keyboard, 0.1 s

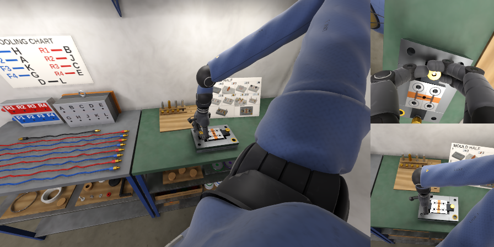R 91 542 530, 0 100 0, -39 0 92, 6, tips 0 -17 158, 15 0 152, -15 22 162. Base. Head -44 40. Camera 608, 0 65 76, 100 0 0

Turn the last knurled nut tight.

> x1 thumb 0 -3 1 middle 0 5 1
